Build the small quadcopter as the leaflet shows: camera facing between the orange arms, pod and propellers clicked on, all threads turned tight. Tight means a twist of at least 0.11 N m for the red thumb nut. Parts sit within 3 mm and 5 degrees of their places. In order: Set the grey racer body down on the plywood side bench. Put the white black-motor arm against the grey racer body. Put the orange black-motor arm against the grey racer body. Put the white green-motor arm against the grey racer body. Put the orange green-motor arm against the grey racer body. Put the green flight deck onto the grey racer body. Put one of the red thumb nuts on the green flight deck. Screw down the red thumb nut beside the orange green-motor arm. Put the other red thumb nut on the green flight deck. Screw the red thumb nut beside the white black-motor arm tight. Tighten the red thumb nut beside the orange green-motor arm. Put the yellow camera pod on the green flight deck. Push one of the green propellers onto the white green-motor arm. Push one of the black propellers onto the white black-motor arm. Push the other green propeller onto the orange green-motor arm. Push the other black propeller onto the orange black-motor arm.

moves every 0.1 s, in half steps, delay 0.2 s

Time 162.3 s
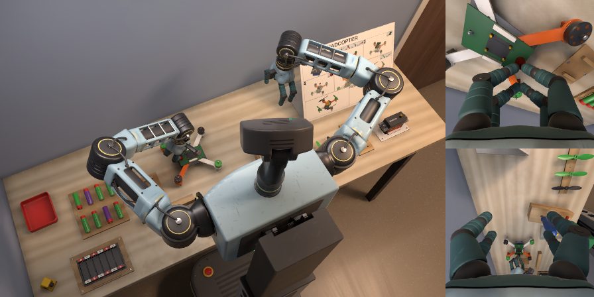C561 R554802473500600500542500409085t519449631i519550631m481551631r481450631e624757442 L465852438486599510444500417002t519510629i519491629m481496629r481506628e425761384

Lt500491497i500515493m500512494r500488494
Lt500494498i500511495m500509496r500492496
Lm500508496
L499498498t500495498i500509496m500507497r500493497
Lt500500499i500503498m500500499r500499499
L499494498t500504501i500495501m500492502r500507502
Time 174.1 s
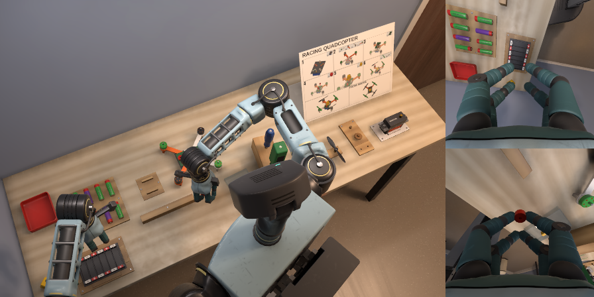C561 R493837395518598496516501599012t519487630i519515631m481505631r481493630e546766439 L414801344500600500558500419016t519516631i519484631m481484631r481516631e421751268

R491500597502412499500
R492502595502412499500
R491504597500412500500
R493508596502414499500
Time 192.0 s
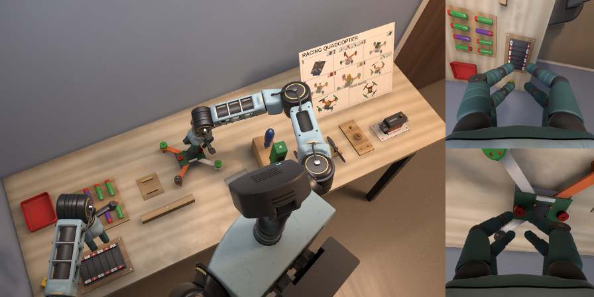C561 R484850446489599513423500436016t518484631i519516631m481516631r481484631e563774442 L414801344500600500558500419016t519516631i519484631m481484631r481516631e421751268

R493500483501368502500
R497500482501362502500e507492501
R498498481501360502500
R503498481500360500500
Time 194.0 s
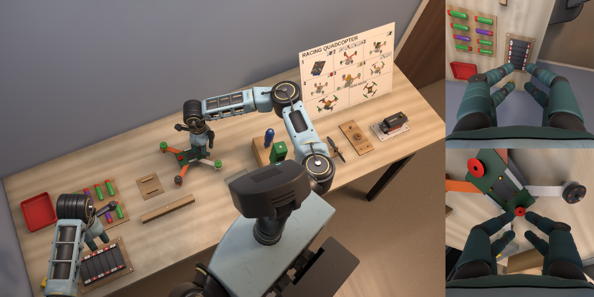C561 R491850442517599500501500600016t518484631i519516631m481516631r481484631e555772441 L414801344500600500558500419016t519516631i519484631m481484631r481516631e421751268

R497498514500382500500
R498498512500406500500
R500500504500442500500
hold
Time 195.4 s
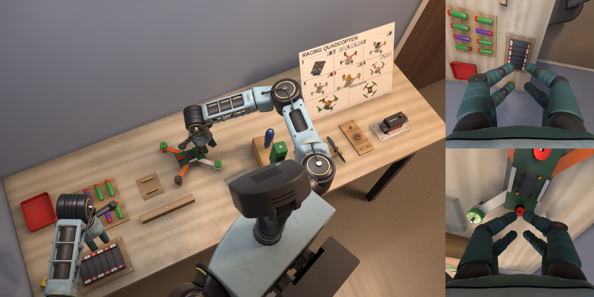C561 R490850445513599511434500575005t518490631i519511631m481512631r481489631e555771441 L414801344500600500558500419016t519516631i519484631m481484631r481516631e421750268

R502512499t500499501
R504512498500504500500
R506512498500520500500t500502500i500496499m500495498r500504499
R507514495500544500500t500505498i500490496m500489495r500511496
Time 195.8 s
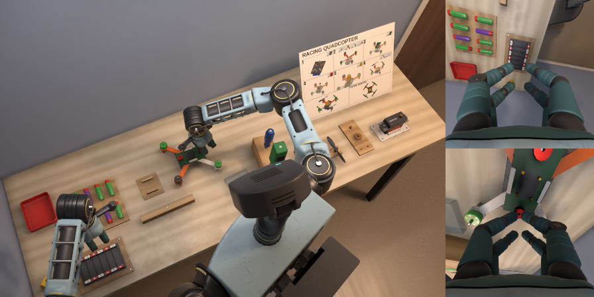C561 R490851445513599511434500575004t518490630i519510631m481511631r481489631e555771441 L414801344500600500558500419016t519516631i519484631m481484631r481516631e421750268

R507514491499578498500t501506497i500488495m500488494r500513494
R509514485499606498500t501505498i500490497m500493497r500508497
R508512483499624498500t501504499i500493498m500495498r500505498
R505512481501630497500t501505498i500491497m500494497r500506497
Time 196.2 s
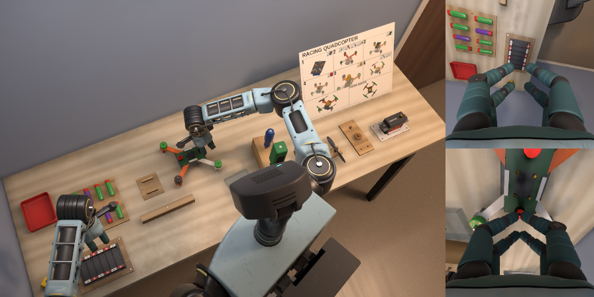C561 R490852444515599507458500591001t518491630i519509630m481506629r481494630e554772441 L414801344500600500558500419016t519516631i519484631m481484631r481516631e421750268

R502512480501632497500i500490496m500493497r500507496e499514498
R498512481499632498500i500491497r500507497e502510499
R494512481497632499500e504508500
R491512484497632499500t501506498i500489496m500492496r500508496
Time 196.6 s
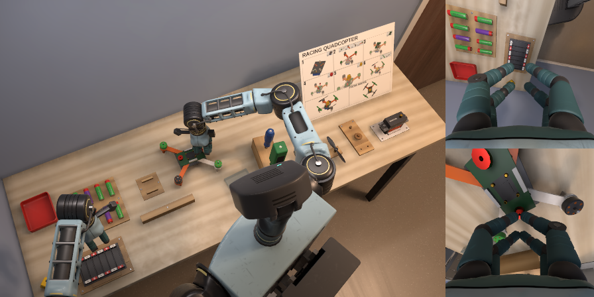C561 R491852441516599496530500595001t518491630i519509630m481506629r481494629e555774441 L414801344500600500558500418016t519516631i519484631m481484631r481516631e421751268

R489512485497632497500m500491496
R486512488497632497500
R485512491497632499500
R484512494497632499500
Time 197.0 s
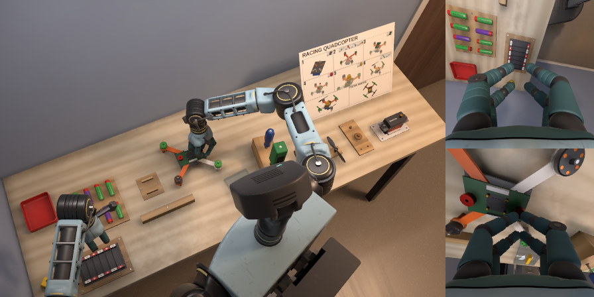C561 R488852439507599485592500540001t518491630i519509630m481506629r481494629e558775441 L414801344500600500558500419016t519516631i519484631m481484631r481516631e421751268

R484512498498632501500
R483512501496632502500
R484512504496632502500m500493497
R486512508496632502500e513500501
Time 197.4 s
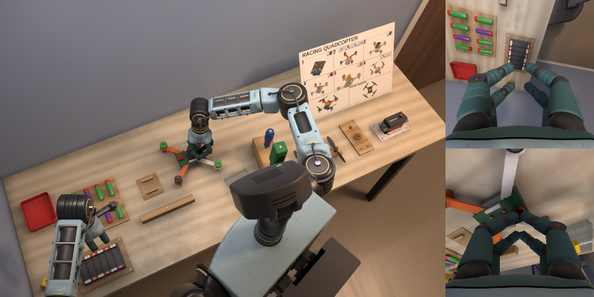C561 R486852438496599485597500475001t518491630i519509630m481506629r481494629e561775441 L414801344500600500558500419016t519516631i519484631m481484631r481516631e421751268

R487512510496632502500
R490512513498632501500t500505498i500490496r500507497
R493512514498632501500
R496512517498632501500
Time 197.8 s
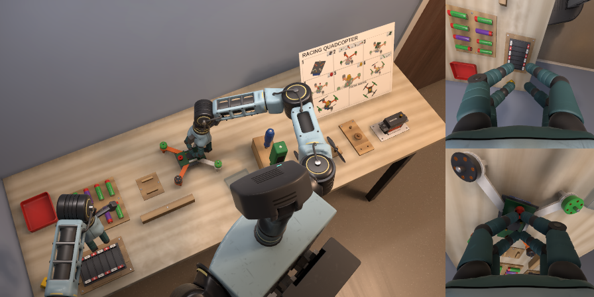C561 R483852440486599492553501415001t519491630i519509630m481506629r481494629e564775442 L414801344500600500558500419016t519516631i519484631m481484631r481516631e421750268

R499512518499632503500t500506498
R503512516499632503500t500507498i500489496m500491496r500509496
R507512517499632503500i500488495r500510495e493508499
R509512516499630503500e488506498
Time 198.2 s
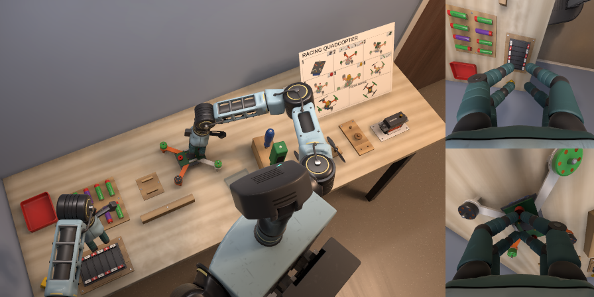C561 R483852443484599504481501402001t518491630i519509630m481506629r481494630e564775441 L414801344500600500558500419016t519516631i519484631m481484631r481516631e421750268

R510512513501612502500i500489496r500509496e488506498
R508512509501588502500e488506498
R507506506501554502500t501506498i500490496m500493497r500508497
R503500503501528502500i500491497r500507497
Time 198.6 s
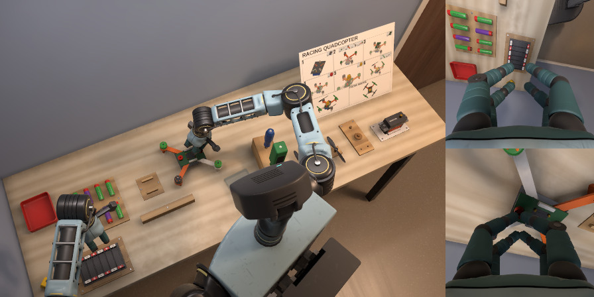C561 R484852446491599514419501442001t518491630i519508630m481506629r481494629e562776441 L414801343500600500558500419016t519516631i519484631m481484631r481516631e421751268

Rt501505498i500492497m500494497r500506497
Rt500504499i500493498m500495498r500505498
Ri500494498m500496498r500504498
Rt500503499i500495498m500497499r500503499
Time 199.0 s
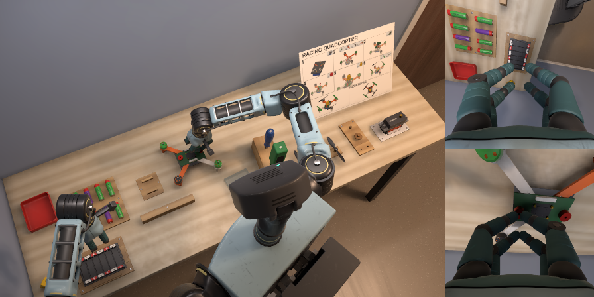C561 R484852446492599515412500452001t519491630i519508630m481506629r481494630e562776441 L414801344500600500558500419016t519516631i519484631m481484631r481516631e421751268

Rt500502499i500497498m500499499r500502499
Ri500498499m500499500r500501500
R502500499t500501500m500501500r500500499
R502498499t500498500i500502500m500504500r500496500
R502496499t500494501i500506501m500508501r500493501
R502492499t500493501i500508501m500508501r500492501
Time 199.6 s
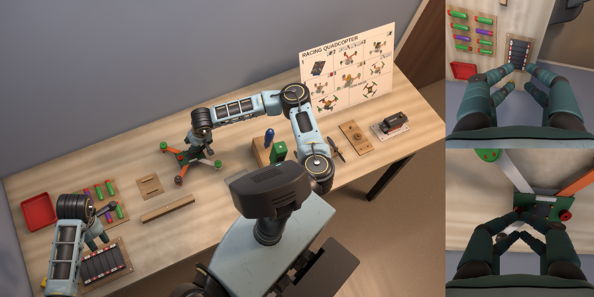C561 R484852446492599515412500452002t519491630i519508630m481507630r481493630e562776441 L414801344500600500558500419016t519516631i519484631m481484631r481516631e421751268

R499490498500488500500
R497490497500466500500
R495494493500432500500
R493498490500400500500m500501500
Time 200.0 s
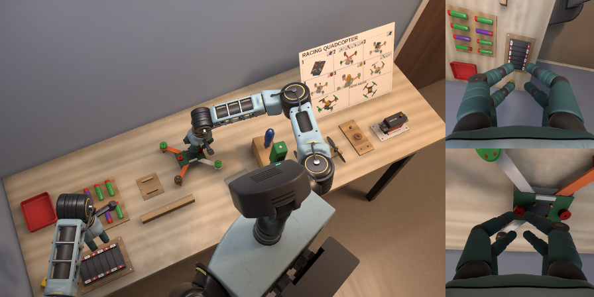C561 R484851446492599515414500449015t519484631i519515631m481515631r481485631e563775442 L414801344500600500558500419016t519516631i519484631m481484631r481516631e421751268

R494498485501376502500
R495500483501362502500
R496498480501358502500e503494501
R500500480500356500500e494494501
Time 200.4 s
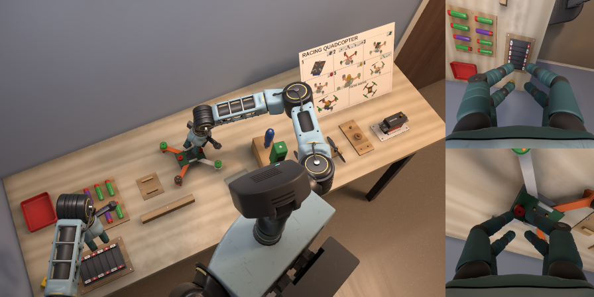C561 R483850444485599508455500411016t519484631i519516631m481516631r481484631e565775442 L414801344500600500558500419016t519516631i519484631m481484631r481516631e421751268

R503498481500358500500
R509500481500356500500
R512500482500358500500
R515500485498356501500
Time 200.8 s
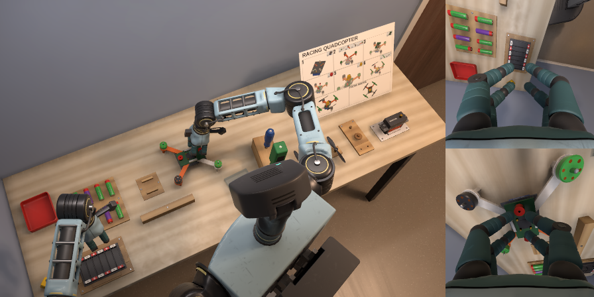C561 R483850441484599494535500406016t519484631i519516631m481516631r481484631e565774442 L414801344500600500558500419016t519516631i519484631m481484631r481516631e421750268

R517498488498356501500
R520498491500356500500
R520498496501358502500
R522500500501358502500e469494498
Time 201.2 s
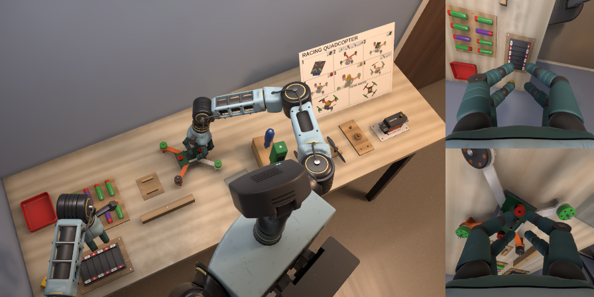C561 R485850439494598484593499463016t519484631i519516631m481516631r481484631e561775441 L414801344500600500558500419016t519516631i519484631m481484631r481516631e421750268

R519500505500358500500
R520500507500356500500
R517498510500356500500
R514498513500358500500
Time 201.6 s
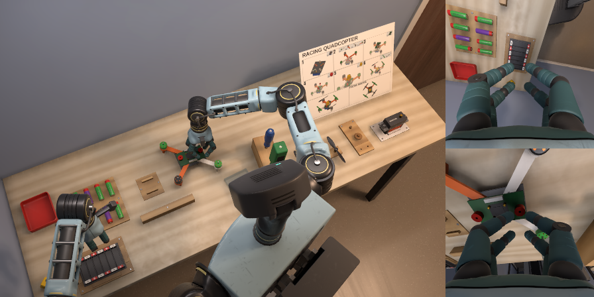C561 R489850439509598485586500552016t519484631i519516631m481516631r481484631e557774441 L414801344500600500558500419016t519516631i519484631m481484631r481516631e421751268

R511498515500358500500
R507498517500358500500
R503498518500356500500
R500500520500358500500
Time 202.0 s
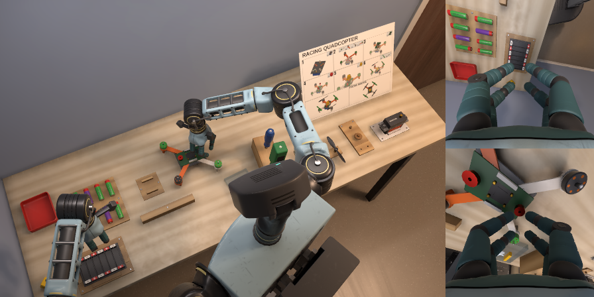C561 R491850441516598495530500595016t519484631i519516631m481516631r481484631e555773441 L414801344500600500558500419016t519516631i519484631m481484631r481516631e421751268

R496500517500370500500e498488501
R497500512500392500500e501486502
R497498508500424500500
R499498503500458500500
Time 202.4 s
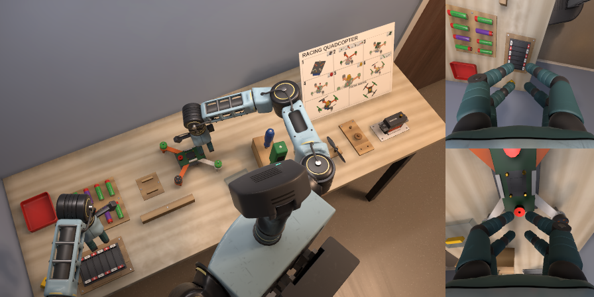C561 R490850445516598508453500588016t519484631i519516631m481516631r481484631e555771441 L414801344500600500558500419016t519516631i519484631m481484631r481516631e421750268

hold
hold
hold
hold
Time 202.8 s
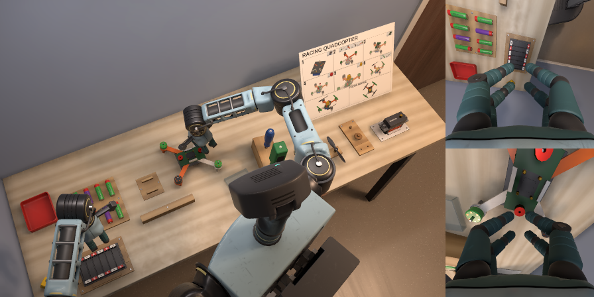C561 R490850445513598512432500573016t519484631i519516631m481516631r481484631e555770441 L414801344500600500558500419016t519516631i519484631m481484631r481516631e421751268

R502500499t500505500i500495500m500495500r500504500
R502502499
R502504499t500505500i500495500r500504500
R504506498t500503499i500495499m500496499r500504499
R504508498t500509496i500486494m500487494r500514494
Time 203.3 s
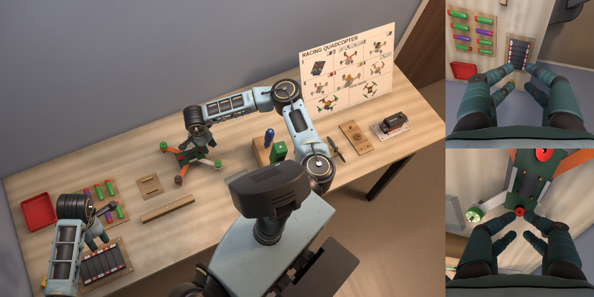C561 R490851445513598512432500573007t519489631i519512631m481512631r481488631e555771441 L414801344500600500558500419016t519516631i519484631m481484631r481516631e421751268

R504510498t500504498i500495498m500495498r500505498
R502512499t500508497i500489495m500489495r500511495
R504514498500504500500t500496502i500504502m500504502r500496502
R506514498500522500500t500498501i500500501m500500501r500500501
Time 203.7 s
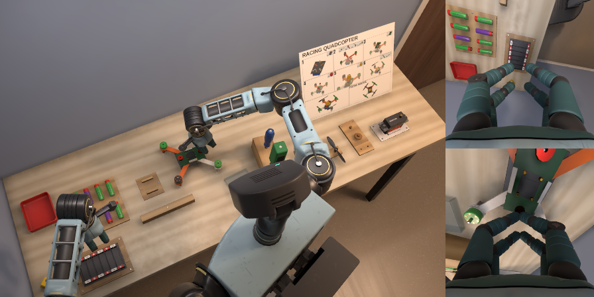C561 R490851445513599512432500573000t518493629i519506629m481506629r481494629e555771441 L414801344500600500558500419016t519516631i519484631m481484631r481516631e421751268

R507516495500544500500t500502500i500494498m500494498r500506498
R507516491499578498500t500506498i500489495m500487494r500513494
R510516487499604498500t500505498m500489495r500511495
R506516484499624498500i500491497m500491496r500509496
